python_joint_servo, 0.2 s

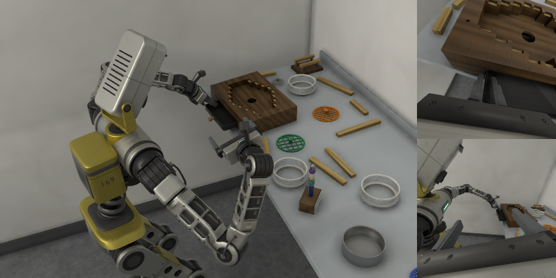R joints 24 51 39 118 -43 92 -34, 282 -272 344, 20 97 -12, 95 -16 26, 110. L joints 88 64 -101 103 -125 43 48, 568 296 36, 68 -11 -72, -15 -99 1, 16. Torso joints 362. Base. Camera -313 -1213 1174, 38 69 -61, 84 -54 -8
right.servo_j([0.423, 0.890, 0.681, 2.062, -0.742, 1.602, -0.586])
right.gripper.move(0.110)
left.servo_j([1.543, 1.124, -1.764, 1.806, -2.176, 0.748, 0.834])
left.gripper.move(0.016)
torso.move(0.362)
base.move(0.000, 0.000, 0.000)

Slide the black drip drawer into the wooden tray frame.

left.servo_j([1.550, 1.133, -1.759, 1.817, -2.168, 0.756, 0.828])
